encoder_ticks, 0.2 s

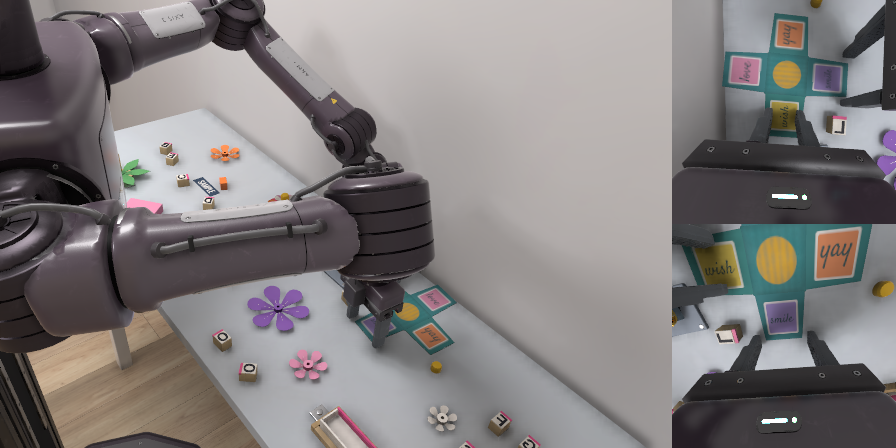R joints 98 9 -120 84 -62 10 150, 490 -25 17, 0 0 -100, 27 -96 0, 66. L joints 96 31 -126 86 -29 16 77, 563 67 21, 13 -47 -88, -96 -26 0, 32. Torso joints 723. Base. Camera 197 -615 733, 28 74 -61, 95 -30 7
3157,2149,678,3006,1348,2162,3758,66,3145,2399,614,3028,1717,2225,2922,32,723,0,0,2048

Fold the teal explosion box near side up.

3141,2149,681,2997,1348,2150,3752,66,3140,2397,613,3026,1720,2221,2921,32,724,0,0,2048
